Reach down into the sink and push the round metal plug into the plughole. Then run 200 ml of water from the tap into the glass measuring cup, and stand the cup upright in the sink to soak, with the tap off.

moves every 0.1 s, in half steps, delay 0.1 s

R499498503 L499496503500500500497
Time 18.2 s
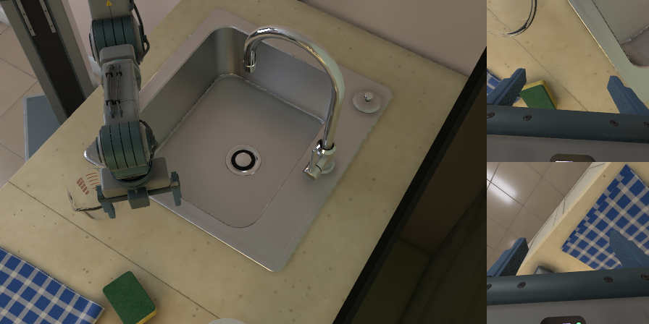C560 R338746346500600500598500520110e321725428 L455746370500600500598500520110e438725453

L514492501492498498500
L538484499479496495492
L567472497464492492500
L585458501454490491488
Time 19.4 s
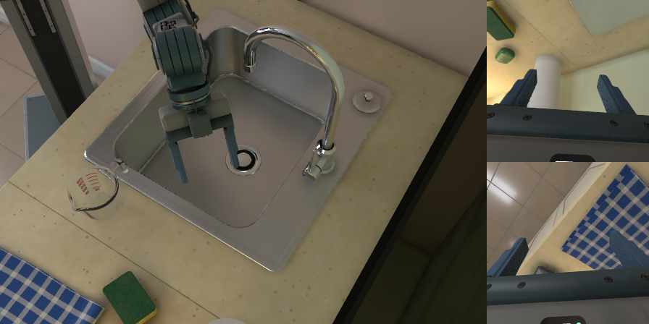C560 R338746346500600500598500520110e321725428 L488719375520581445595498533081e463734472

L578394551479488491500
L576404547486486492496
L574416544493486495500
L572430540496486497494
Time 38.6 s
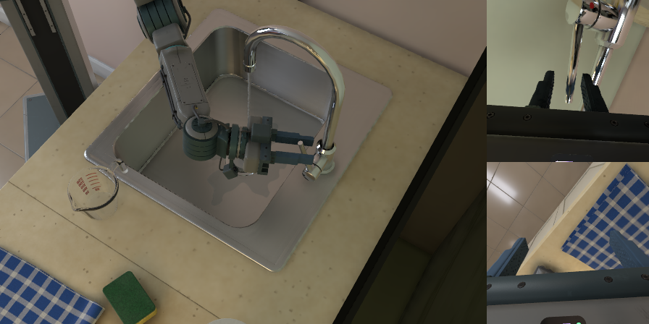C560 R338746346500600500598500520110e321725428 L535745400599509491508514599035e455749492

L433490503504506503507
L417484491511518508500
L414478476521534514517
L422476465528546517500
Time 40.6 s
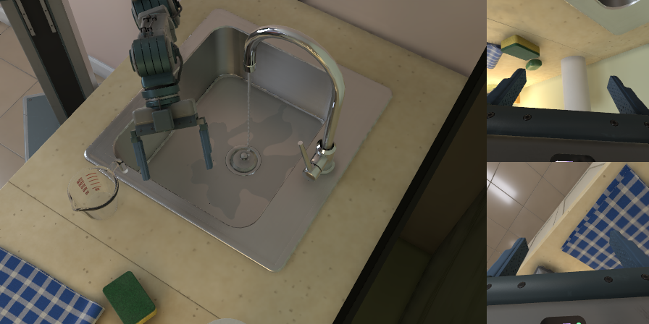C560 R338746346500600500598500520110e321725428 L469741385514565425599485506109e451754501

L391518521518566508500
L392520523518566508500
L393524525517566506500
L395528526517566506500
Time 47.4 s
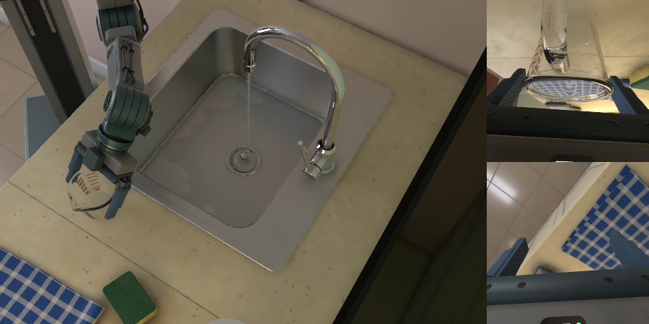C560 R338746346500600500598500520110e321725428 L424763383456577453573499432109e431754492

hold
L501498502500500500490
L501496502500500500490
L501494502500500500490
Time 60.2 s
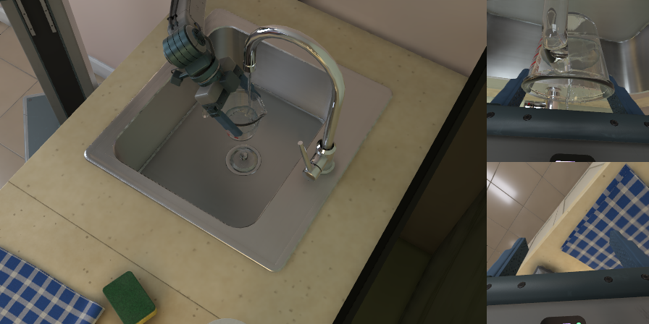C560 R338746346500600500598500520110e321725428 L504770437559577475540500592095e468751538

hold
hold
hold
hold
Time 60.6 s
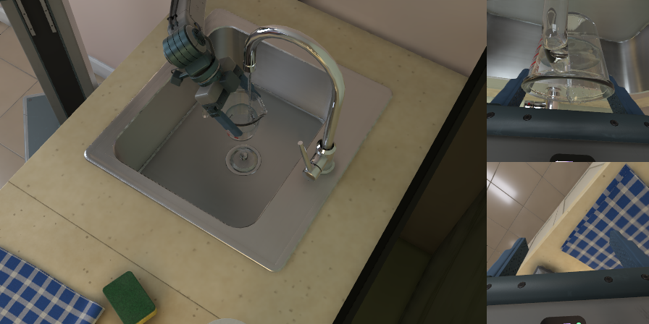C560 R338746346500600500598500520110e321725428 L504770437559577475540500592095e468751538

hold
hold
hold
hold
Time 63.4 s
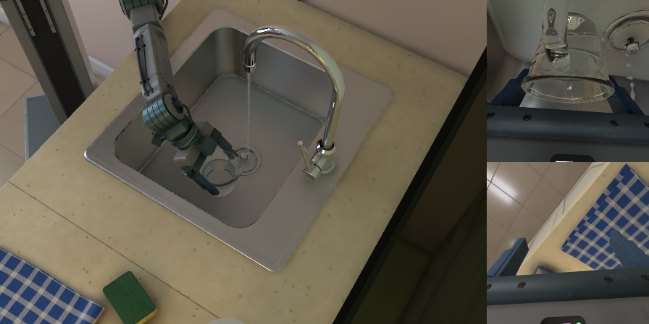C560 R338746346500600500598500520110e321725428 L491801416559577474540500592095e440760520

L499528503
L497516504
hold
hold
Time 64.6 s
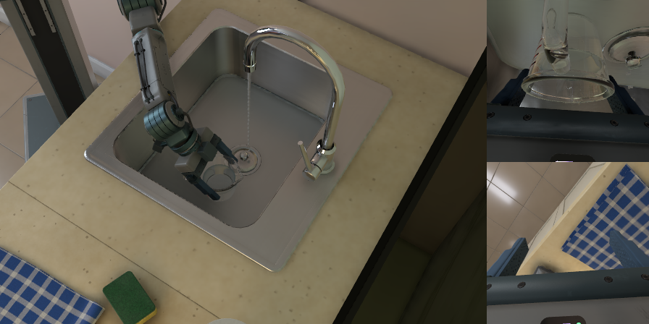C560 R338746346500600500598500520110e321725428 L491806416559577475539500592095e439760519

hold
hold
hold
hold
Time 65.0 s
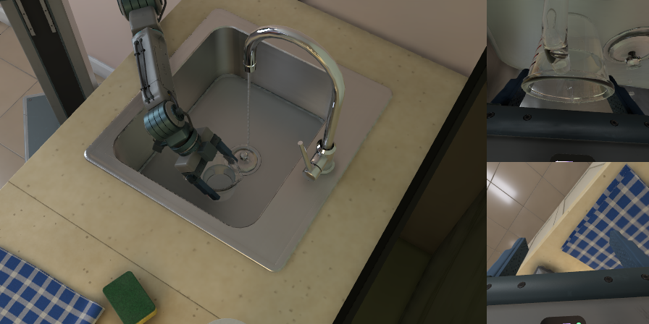C560 R338746346500600500598500520110e321725428 L491806416559577475539500592095e439760519

hold
hold
hold
hold
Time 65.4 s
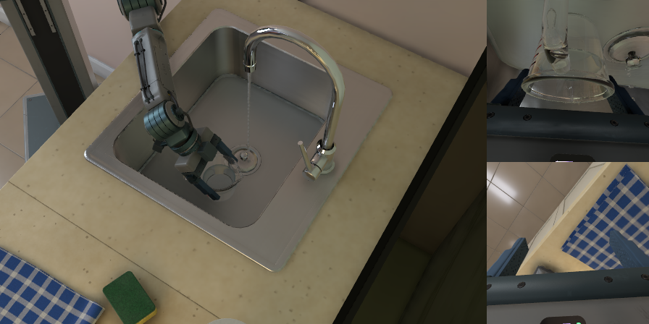C560 R338746346500600500598500520110e321725428 L491806416559577475539500592095e439760519

hold
hold
hold
hold
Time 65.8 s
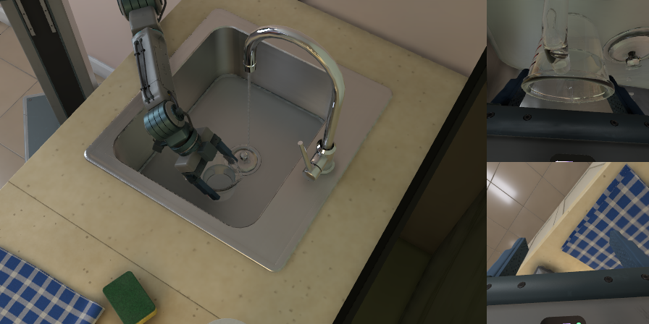C560 R338746346500600500598500520110e321725428 L491806416559577475539500592095e439760519

hold
hold
hold
hold
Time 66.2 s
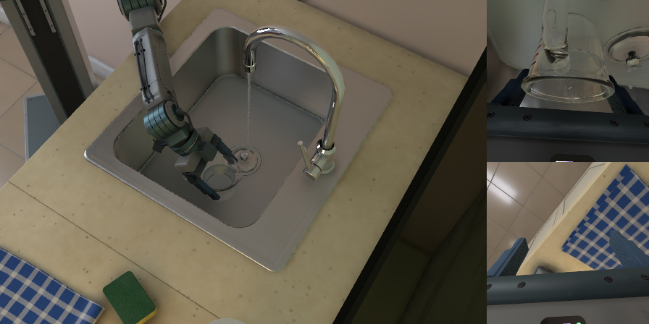C560 R338746346500600500598500520110e321725428 L491806416559577475539500592095e439760519

hold
hold
hold
hold
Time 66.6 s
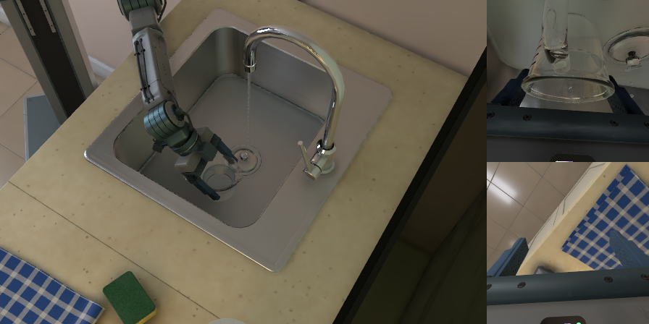C560 R338746346500600500598500520110e321725428 L491806416559577475539500592095e439760519

hold
hold
hold
hold
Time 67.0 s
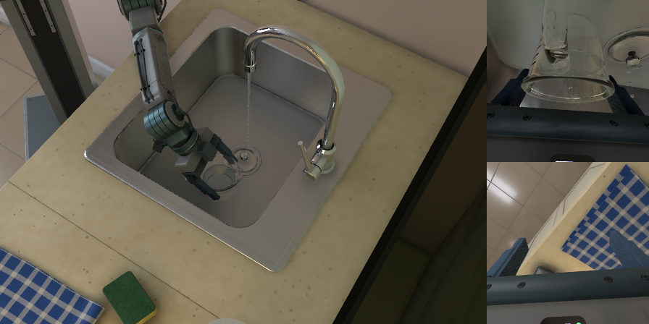C560 R338746346500600500598500520110e321725428 L491806416559577475539500592095e439760519

hold
hold
hold
hold
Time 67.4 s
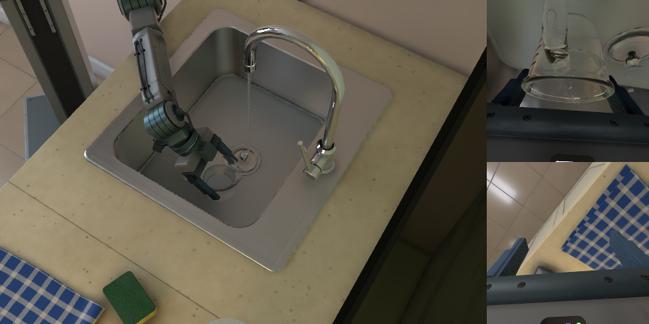C560 R338746346500600500598500520110e321725428 L491806416559577475539500592095e439760519

hold
hold
hold
hold
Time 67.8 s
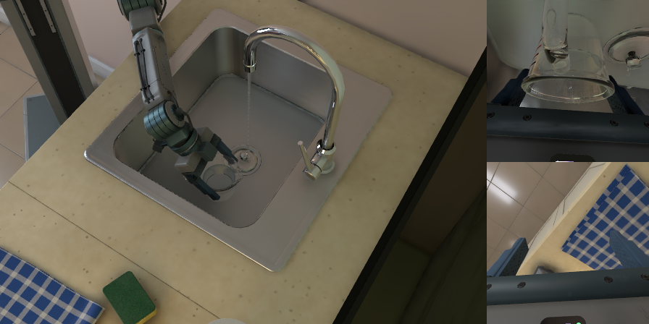C560 R338746346500600500598500520110e321725428 L491806416559577475539500592095e439760519

hold
L501500502500500500515
hold
hold
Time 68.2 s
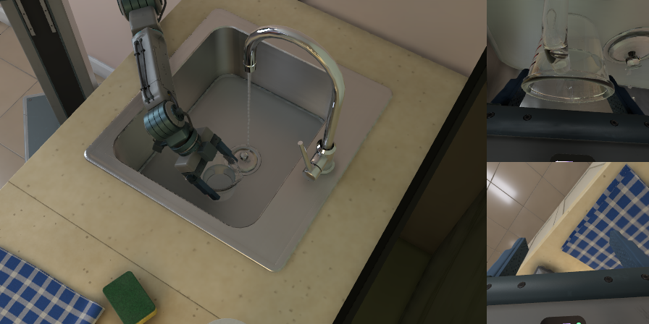C560 R338746346500600500598500520110e321725428 L491806416559577475539500592095e439760519

hold
hold
hold
L498492501
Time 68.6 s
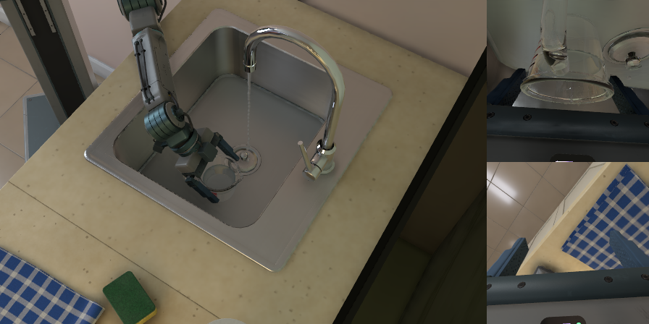C560 R338746346500600500598500520110e321725428 L491806416559577475539500592110e439760519

L495472503
L492446502500500500497
L495416496500496500500
L506398483502492499486
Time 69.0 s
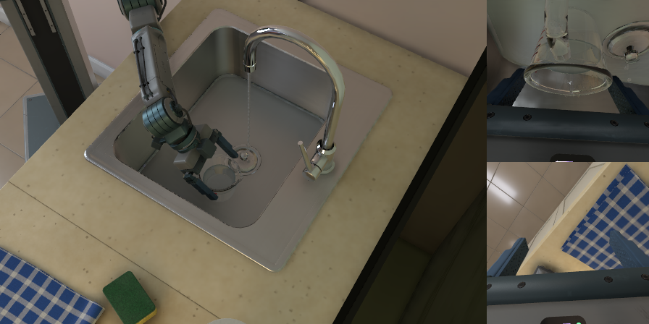C560 R338746346500600500598500520110e321725428 L491801417559577475539500592110e439760519

L529400461504484495500
L551410443508478493478
L566414434505472488500
L573408437502470483481
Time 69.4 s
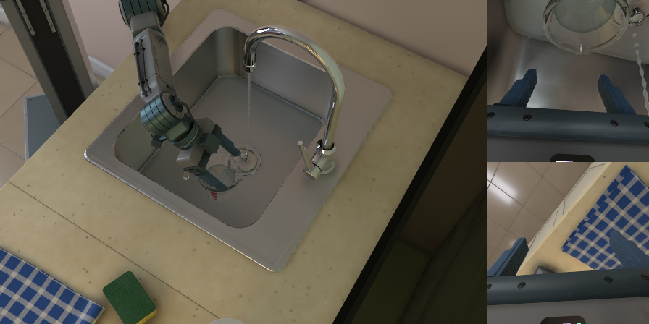C560 R338746346500600500598500520110e321725428 L496785410563576483531497595082e442758510

L573398451496468477500
L571388463488470470478
L570380478482470464500
L569378489477472458494
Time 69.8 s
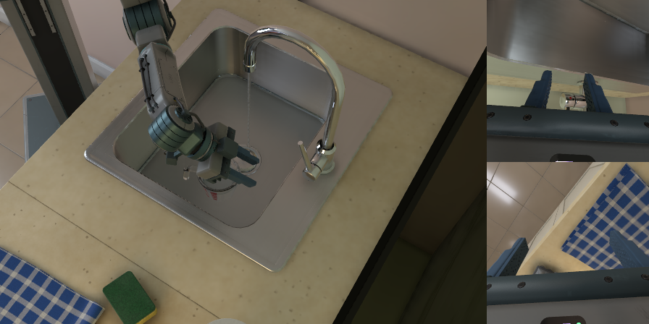C560 R338746346500600500598500520110e321725428 L509769401575566493512497599041e447752492

L567378497474472453500
L563388502473472451500
L552412503475476454500
L541440505478480460500
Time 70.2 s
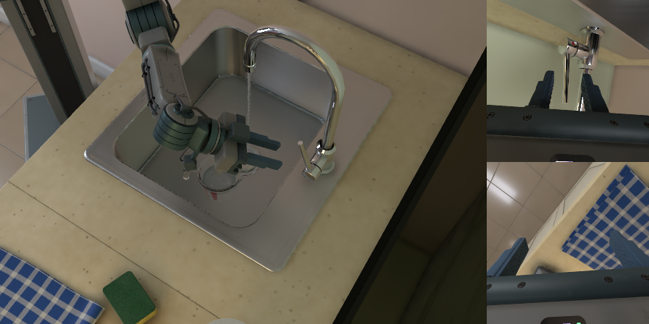C560 R338746346500600500598500520110e321725428 L520749400590543499496510599036e449748486

L545472507485486472500
L556496506
L562510505
L557514505499500498500
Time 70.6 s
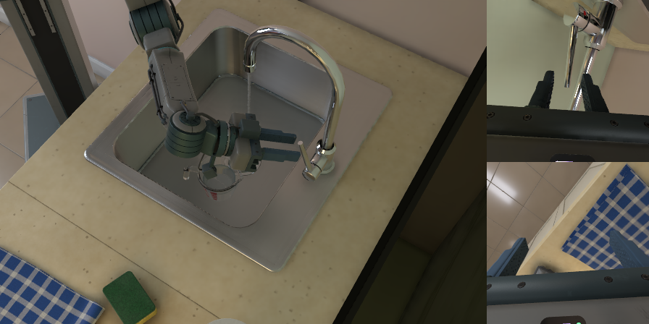C560 R338746346500600500598500520110e321725428 L529745401596529504490519598036e452747485

L539508504
L517502502500500500464
hold
L496496502
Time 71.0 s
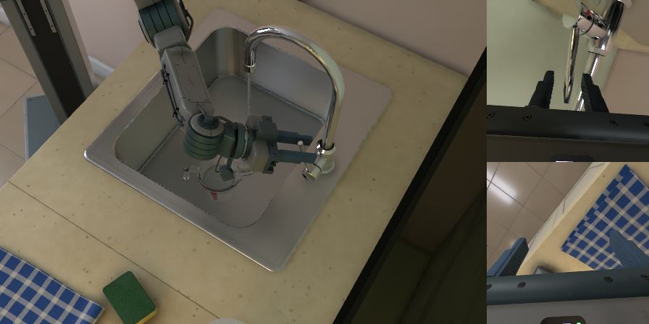C560 R338746346500600500598500520110e321725428 L535747401596529504490520598036e457745485

hold
hold
hold
hold
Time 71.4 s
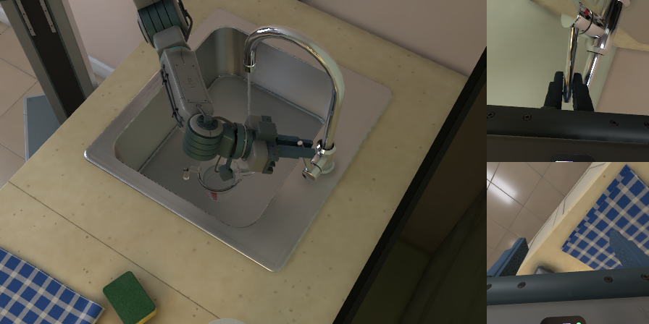C560 R338746346500600500598500520110e321725428 L535747401596528505490518598011e457745485

hold
hold
hold
hold
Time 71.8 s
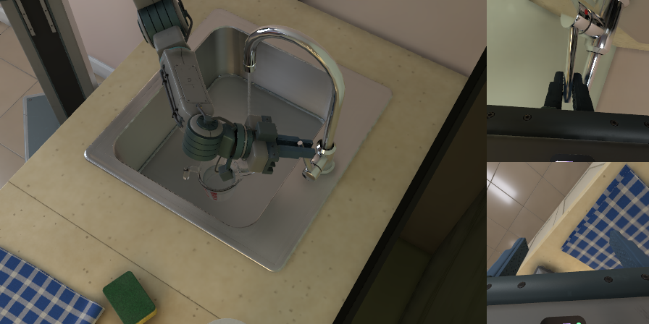C560 R338746346500600500598500520110e321725428 L535747401596529505490517598011e457745485

hold
hold
L506496494503502510500
L513496491510502522500
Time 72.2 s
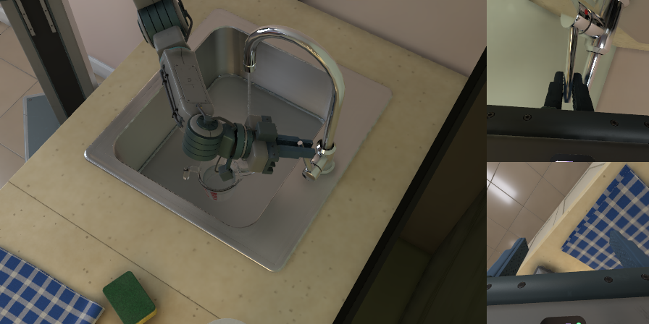C560 R338746346500600500598500520110e321725428 L535747401596529505490517598011e457745485

L523496483516502533500
L526498481520500537500
L526500481520500537500
L523500483516500533500
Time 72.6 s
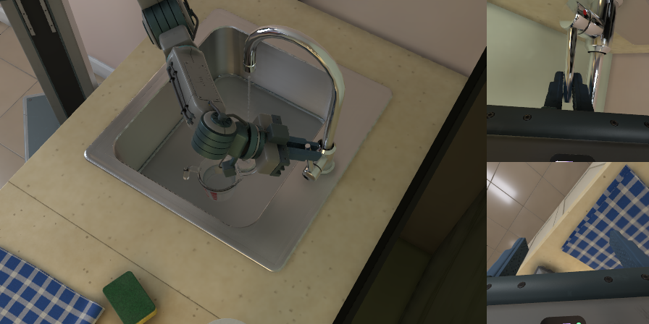C560 R338746346500600500598500520110e321725428 L538746399589545509488503599011e461740480

L517500489509502520500
hold
hold
hold
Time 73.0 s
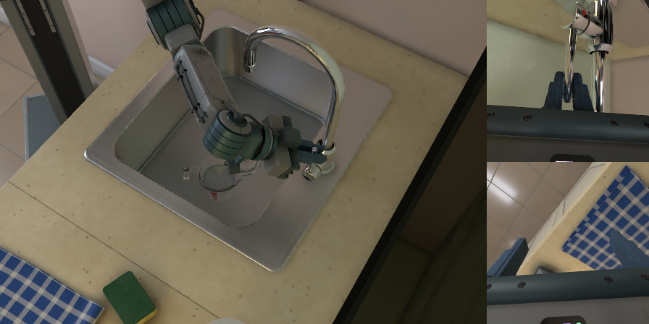C560 R338746346500600500598500520110e321725428 L540747398583554512488495599011e465735475

hold
hold
hold
hold
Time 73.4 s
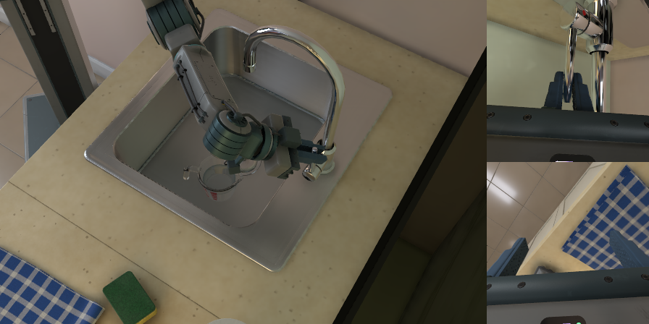C560 R338746346500600500598500520110e321725428 L540747398583554512488495599011e465735475

L503496496495500498500
L502496499493500495525
L502496499492500493500
hold
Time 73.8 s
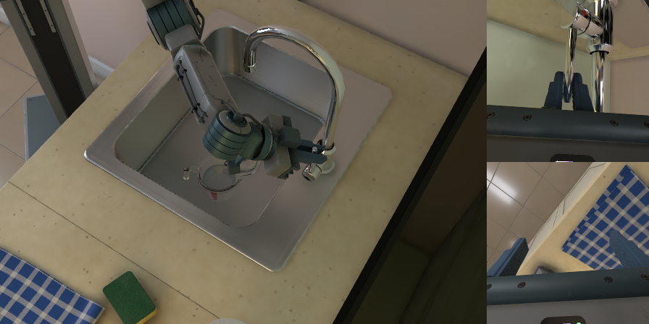C560 R338746346500600500598500520110e321725428 L540747398584553512488496599011e465735475

L500498500
hold
hold
L493494504
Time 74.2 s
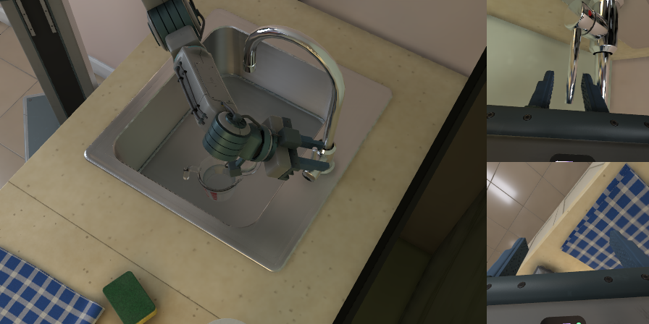C560 R338746346500600500598500520110e321725428 L540747397585552511488499599036e464736476

L479484500
L460472497500500500506
L437456493
L418442492500500500518
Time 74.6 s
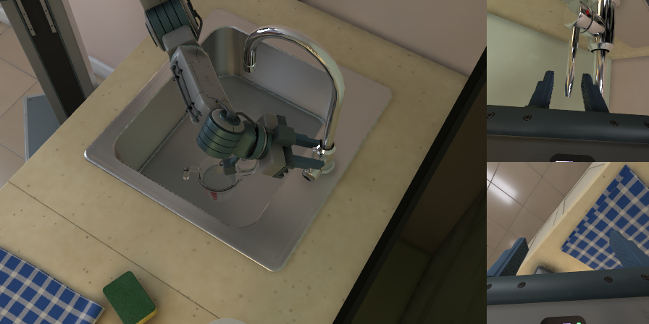C560 R338746346500600500598500520110e321725428 L537744397585552511488499599036e463736476

L411430492
L412426494500500500524
L426436495
L445450496
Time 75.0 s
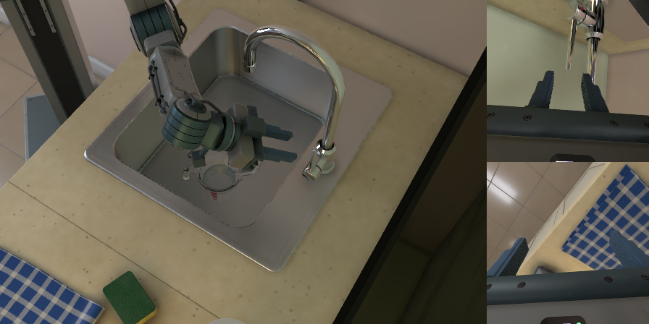C560 R338746346500600500598500520110e321725428 L522733395585552510489499599036e455737472

L468470499
hold
hold
hold
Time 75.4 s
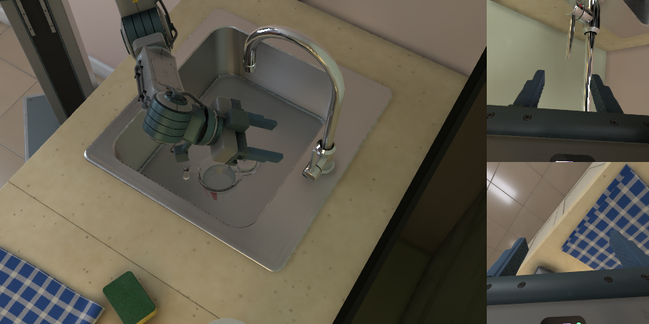C560 R338746346500600500598500520110e321725428 L517729395585552510488499599060e450737470

hold
hold
hold
hold
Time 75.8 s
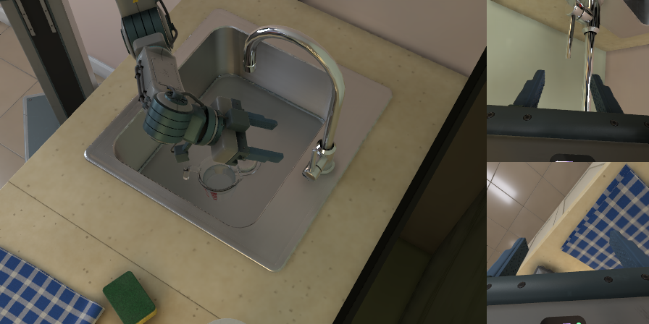C560 R338746346500600500598500520110e321725428 L517729395585552511488499599060e450737470

hold
hold
hold
hold
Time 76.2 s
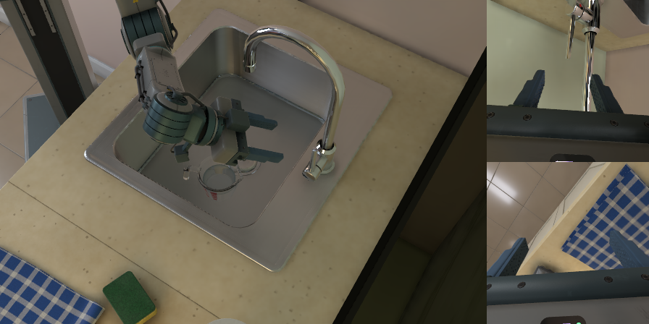C560 R338746346500600500598500520110e321725428 L517729395585552511488499599060e450737470

hold
hold
hold
hold
